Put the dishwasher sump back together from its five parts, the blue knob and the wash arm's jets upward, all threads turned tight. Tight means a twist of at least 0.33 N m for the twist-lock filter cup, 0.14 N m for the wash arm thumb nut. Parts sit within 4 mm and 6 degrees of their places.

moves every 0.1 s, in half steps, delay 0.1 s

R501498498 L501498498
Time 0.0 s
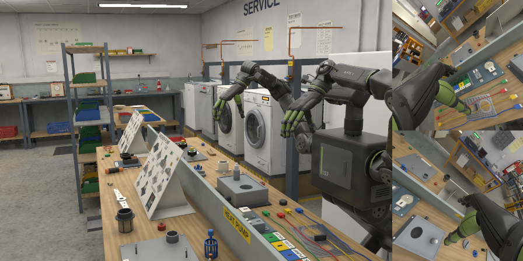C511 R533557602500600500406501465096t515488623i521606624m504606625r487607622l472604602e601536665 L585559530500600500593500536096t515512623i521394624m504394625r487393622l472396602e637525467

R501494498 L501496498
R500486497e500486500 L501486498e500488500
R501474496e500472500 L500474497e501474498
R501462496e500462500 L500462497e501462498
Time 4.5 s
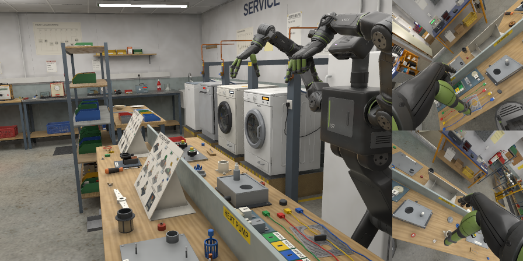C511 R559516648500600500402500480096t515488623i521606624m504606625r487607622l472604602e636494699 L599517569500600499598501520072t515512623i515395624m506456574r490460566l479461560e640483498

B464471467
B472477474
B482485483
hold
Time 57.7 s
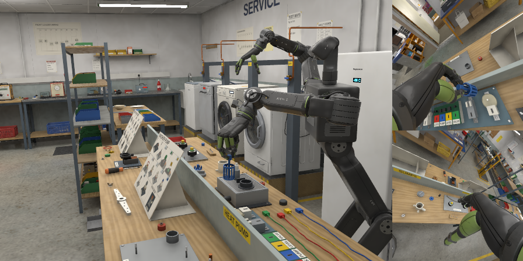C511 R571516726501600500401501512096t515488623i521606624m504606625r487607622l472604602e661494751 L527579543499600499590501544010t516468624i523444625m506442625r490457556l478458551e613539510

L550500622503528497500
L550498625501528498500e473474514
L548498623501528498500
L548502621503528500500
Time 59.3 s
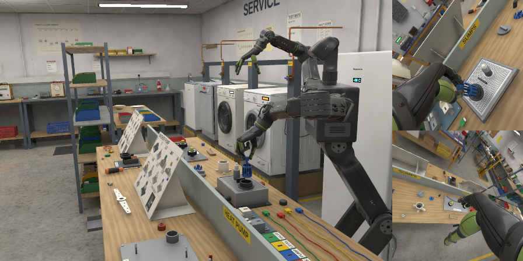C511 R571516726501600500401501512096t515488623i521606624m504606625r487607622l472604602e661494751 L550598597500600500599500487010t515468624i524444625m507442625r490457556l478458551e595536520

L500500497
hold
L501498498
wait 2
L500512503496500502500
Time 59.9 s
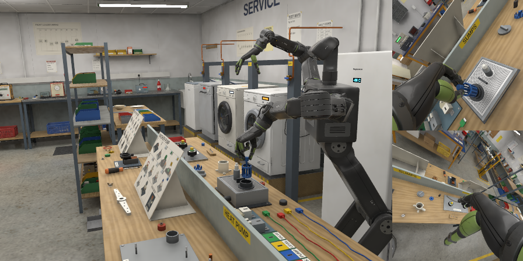C511 R571516726501600500401501512096t515488623i521606624m504606625r487607622l472604602e661494751 L550598596500600500599500488010t515468624i524444625m507442625r490457556l478458551e595536519

L497524503493500502500
L499526502
L502520501497500500500
L503518500499500502500
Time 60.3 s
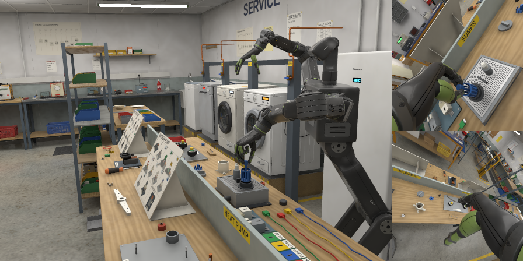C511 R571516726501600500401501512096t515488623i521606624m504606625r487607622l472604602e661494751 L549603597499600497599500488010t515468624i524444625m507442625r490457556l478458551e593537521

L503516500
hold
L503502500
hold
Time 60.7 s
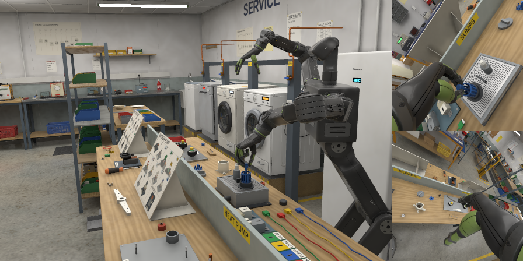C511 R571516726501600500401501512096t515488623i521606624m504606625r487607622l472604602e661494751 L549606597499600497599501488010t515468624i524444625m507442625r490457556l478458551e591538522

hold
L501514498e495500506
L501530498t501492498m499506497
L503540500
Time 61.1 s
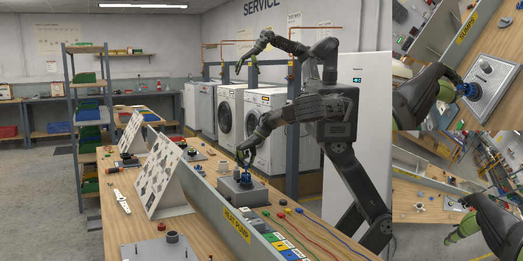C511 R571516726501600500401501512096t515488623i521606624m504606625r487607622l472604602e661494751 L549608597499600496599501488010t515468624i524444625m507442625r490457556l478458551e591538522

L504542498
L504542498
L503538500
L503532500
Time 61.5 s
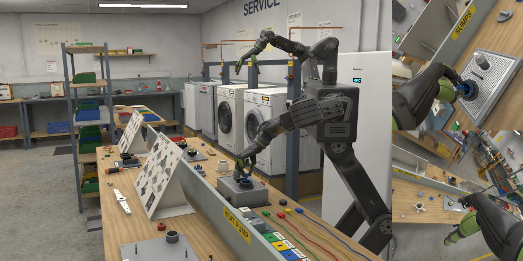C511 R571516726501600500401501512096t515488623i521606624m504606625r487607622l472604602e661494751 L549617597499600497599501488010t516468624i524444625m506442625r490457556l478458551e589543523

L501522498
L501510498
hold
L504502498t500491497i499503499
Lt500489497m500506497
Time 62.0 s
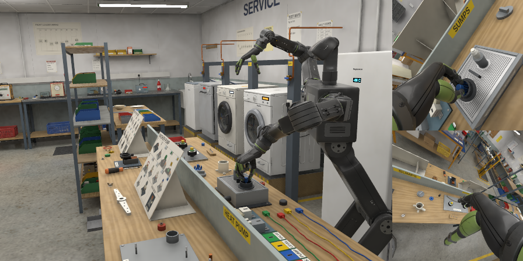C511 R571516726501600500401501512096t515488623i521606624m504606625r487607622l472604602e661494751 L549621597498600497599501488010t516468624i524444625m506442625r490457556l478458551e588545524

Lt500492498m500505498
Lt500498500i500501500m500502500
L504502498500498500500t500502500i500499500m500499500
Lt500504500i500497500m500497500
L503500500498500499500t500505500i500495500m500495500
L503498500t500507500i500489500m500491500r500502503l500501501
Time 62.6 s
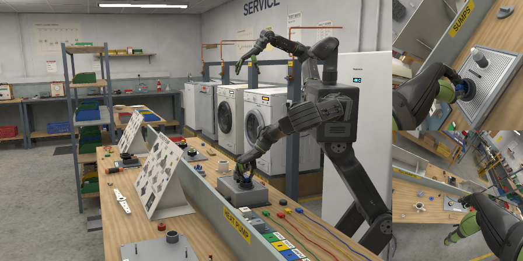C511 R571516726501600500401501512096t515488623i521606624m504606625r487607622l472604602e661494751 L549622597498600497599501489013t516470624i524442625m506441625r490457556l478458551e588546524

L503498500500502500500t499503500i500492500m500493500r500503504l501503503
L503498500t499501500m500496500r500502506l501502505
Li500498500l500501503
L501492498t500505500i500493500m500494500l500500502
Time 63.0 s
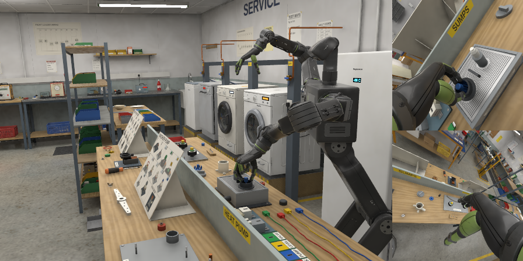C511 R571516726501600500401501512096t515488623i521606624m504606625r487607622l472604602e661494751 L549622597499600496599501488027t515475624i524434625m506433625r490460560l479461554e588546524

L500468500t500513500i500485500m500487500r500500502l500500502e504480498
L500438500502496501500t500512500i500487500r500500502e511466493
L502406501502488501500m500492500r500500502e512456495
L502382501501480498500r500500502l500500502e510446500
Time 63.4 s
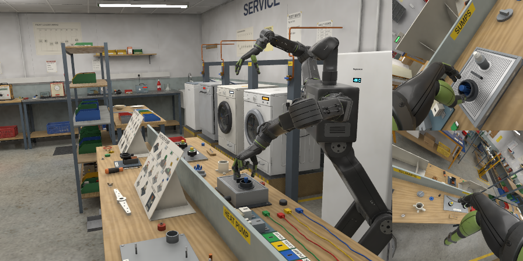C511 R570516726501600500401501512096t515488623i521606624m504606625r487607622l472604602e661494751 L549615597499600497599501488048t515484625i524421625m506422625r490460563l478461557e589542523

L502368501501478498500r500500502e510440503
L498366499500476500500e510440503
L491368490500474500500l501500501e512444507
L479374475501472498500e516450506
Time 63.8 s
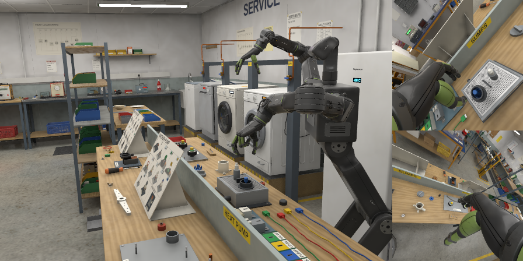C511 R571516726501600500401501512096t515488623i521606624m504606625r487607622l472604602e661494751 L549589596499600497600501504053t515487624i524419625m506419625r490460566l478461559e592530524

L460392454501470498500e518468497
L441414433503470500500e519482493
L427446413502470501500e516498490
L417472403500472500500e510506491
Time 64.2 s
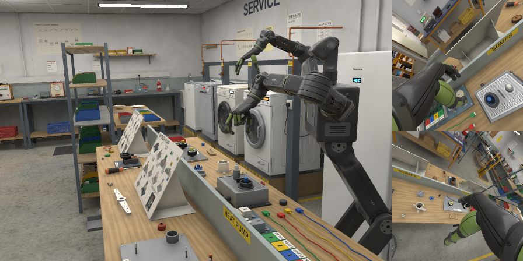C511 R571516726501600500401501512096t515488623i521606624m504606625r487607622l472604602e661494751 L541566588500600499597500525053t515487624i524419625m506419625r490459566l479461560e596523523

L414492400499474502500
L414498400499476502500
L414500400499476502500
L414500400500476503500
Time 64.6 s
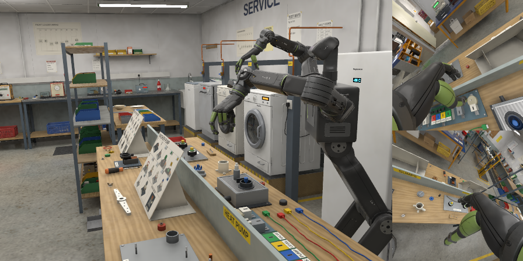C511 R571516726501600500401501512096t515488623i521606624m504606625r487607622l472604602e661494751 L522562567501600500590499544053t515487624i524419625m506419625r490459566l479461560e596525522

L416500401500478503500e475500518
L420500408499478502500e468496526
L435498428497482503500e467498527
L456500450497488503500e475500521
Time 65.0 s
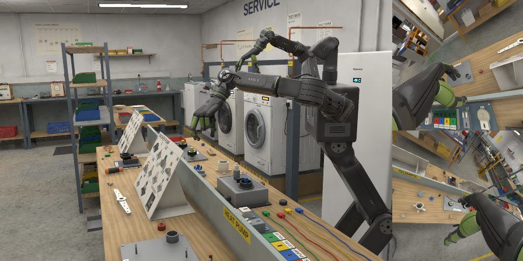C511 R571516726501600500401501512096t515488623i521606624m504606625r487607622l472604602e661494751 L503562547501600501581498559053t515487624i524419625m506419625r490459566l479461560e591525526

L478500474497494503500
hold
hold
hold
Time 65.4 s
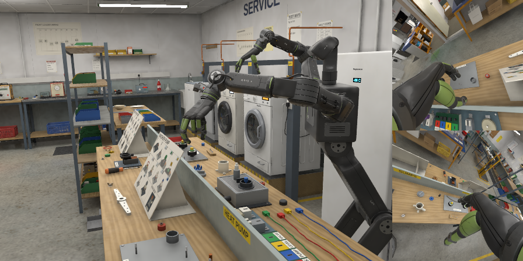C511 R571516726501600500401501512096t515488623i521606624m504606625r487607622l472604602e661494751 L496563540500600500578500563053t515487624i524419625m506419625r490459566l479461560e588525528

hold
hold
L502498504
hold
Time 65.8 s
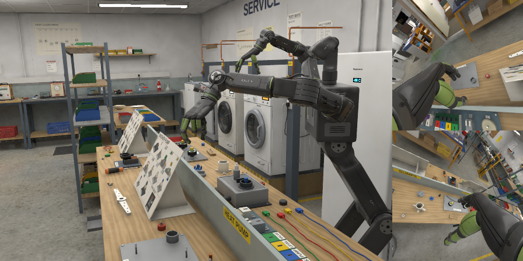C511 R571516726501600500401501512096t515488623i521606624m504606625r487607622l472604602e661494751 L496563540500600500578500563053t515487624i524419625m506419625r490459566l479461560e588525528

hold
hold
B502500499
B508499496
B517499491
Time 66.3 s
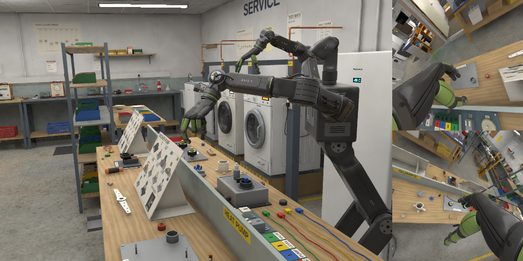C511 R571516726501600500401501512096t515488623i521606624m504606625r487607622l472604602e661494751 L496563541500600500578500563053t515487624i524419625m506419625r490459566l479461560e588525528

B527498486
B536497482
B543496479
B548496476
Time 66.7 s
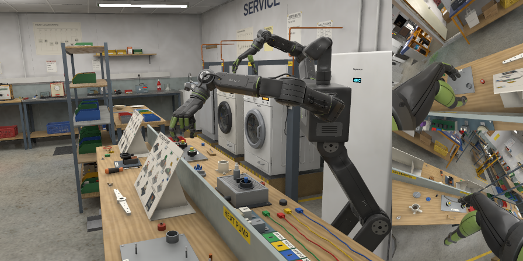C511 R565515731500600500401500516096t515488623i521606624m504606625r487607622l472604602e654494753 L483562549499600500580500560053t515487624i524419625m506419625r490459566l479461560e573525533

B552496474
B555495473
B556495472
B555495472
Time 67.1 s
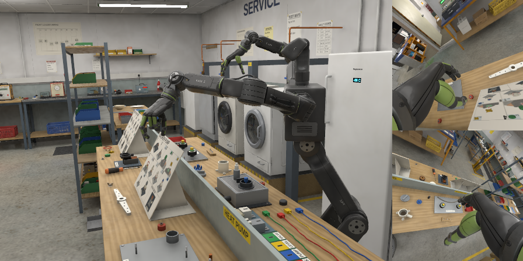C511 R549516743501600500403501524096t515488623i521606624m504606625r487607622l472604602e642494757 L454563567500600500584500554053t515487624i524419625m506419625r490459566l479461560e544525545

B553495473
B549496475
B543497478
B537497481
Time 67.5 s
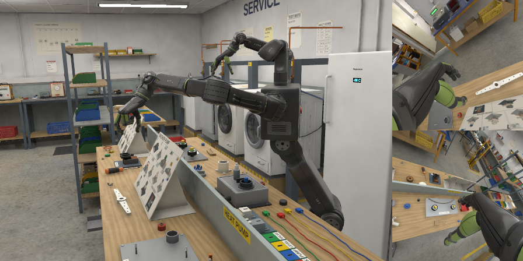C511 R535516757501600500405501531096t515488623i521606624m504606625r487607622l472604602e629494763 L426563589500600500588500547053t515487624i524419625m506419625r490459566l479461560e514525559

B529497485
B521498490
B511499494
hold
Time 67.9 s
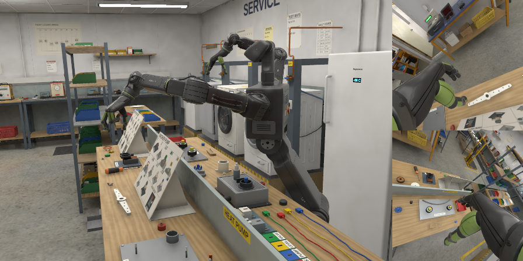C511 R528516765501600500407501536096t515488623i521606624m504606625r487607622l472604602e623494767 L411563603500600500590500543053t515487624i524419625m506419625r490459566l479461560e498525568

hold
hold
hold
hold
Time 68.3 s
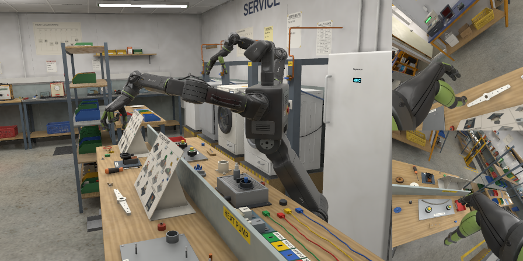C511 R529515765500600500407500536096t515488623i521606624m504606625r487607622l472604602e622494767 L412562603499600500591500542053t515487624i524419625m506419625r490459566l479461560e497525569

hold
hold
hold
hold
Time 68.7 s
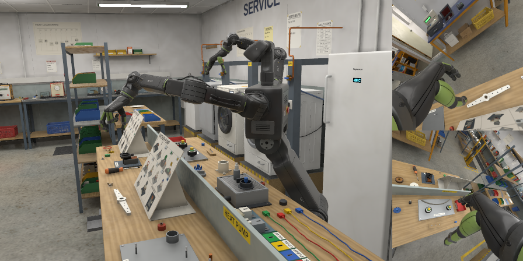C511 R528516765501600500407501536096t515488623i521606624m504606625r487607622l472604602e622494767 L411563604500600500591500542053t515487624i524419625m506419625r490459566l479461560e497525569

hold
L503522500
L500550500
L501576498
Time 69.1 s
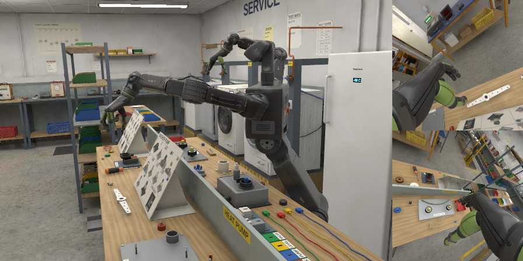C511 R529515765501600500407501536096t515488623i521606624m504606625r487607622l472604602e622494767 L411564603500600500591500542053t515487624i524419625m506419625r490459566l479461560e497526569

L504590498
L504598498e498528493
L504596498500502500500
L504596498
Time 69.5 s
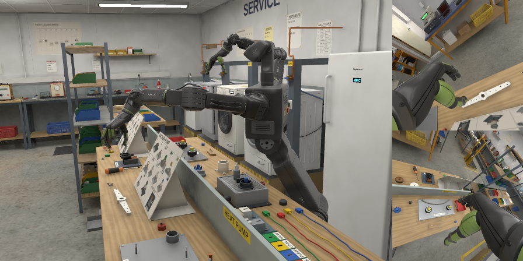C511 R528516765501600500407501536096t515488623i521606624m504606625r487607622l472604602e622494767 L411583603500600500591500542053t515487624i524419625m506419625r490459566l479461560e496532567

L504596498
L503596497
L503596497
L504596498e488530514
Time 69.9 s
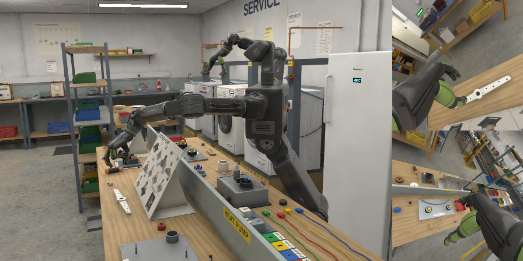C511 R528516765501600500407501536096t515488623i521606624m504606625r487607622l472604602e622494767 L411605603500600500591500542053t515487624i524419625m506419625r490459566l479461560e495540567

L504592498
L503574500
L503552500
L501524498499502502500
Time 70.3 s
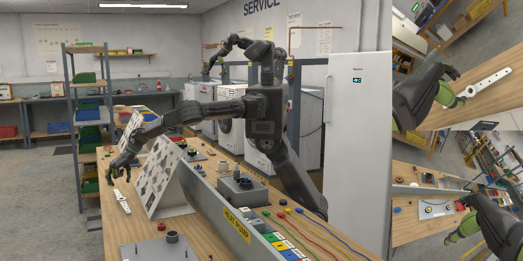C511 R528516765501600500407501536096t515488623i521606624m504606625r487607622l472604602e622494767 L411625603500600500591499542053t515487624i524419625m506419625r490459566l479461560e492547570

L503506500
hold
hold
hold
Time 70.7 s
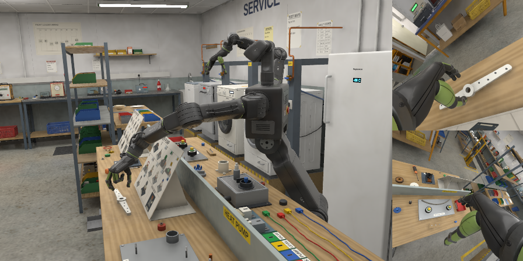C511 R528516765501600500407501536096t515488623i521606624m504606625r487607622l472604602e622494767 L411628603500600500591500541053t515487624i524419625m506419625r490459566l479461560e492549571

hold
hold
L501496498
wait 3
Le496492505
Re499500502 L502496501e493480512
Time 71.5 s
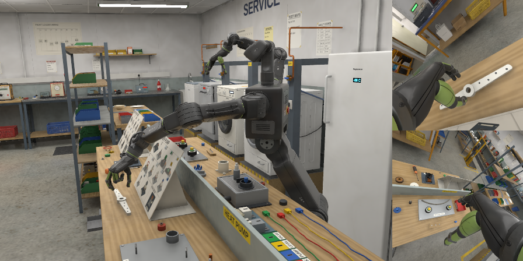C511 R528516765501600500407501536096t515488623i521606624m504606625r487607622l472604602e622494767 L411628602500600500591500541053t515487624i524419625m506419625r490459566l479461560e492549571

Le490472518
Le493468518
Le489470522
Le491470524
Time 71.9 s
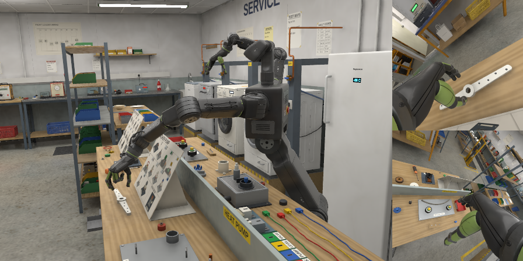C511 R528516765501600500407501536096t515488623i521606624m504606625r487607622l472604602e622494768 L411628603500600500591500541053t515487624i524419625m506419625r490459566l479461560e490543574

Le491474524
hold
hold
hold
